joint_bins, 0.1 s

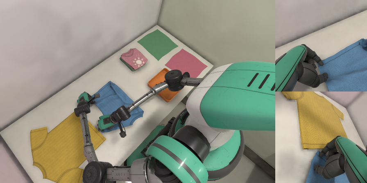R joints 57 -2 -89 79 32 -53 34, 381 232 16, 1 -1 -100, 56 83 0, 12, tips 15 28 124, 15 65 125, 7 44 74, -10 40 66, -21 39 59. L joints 46 42 -57 76 67 -36 23, 588 168 16, -5 -41 -91, -99 11 0, 11, tips 15 -28 124, 15 -65 126, 7 -43 74, -10 -40 66, -21 -39 60. Torso joints 276. Base. Camera 140 344 992, 26 -39 -88, -71 -69 10

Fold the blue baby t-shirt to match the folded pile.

128 128 128 128 128 128 128 29 129 129 128 128 128 128 128 128 128 128 128 128 128 128 128 128 127 128 127 128 128 128 28 128 128 128 128 128 128 128 128 128 128 128 128 128 128 128 128 128 128 128
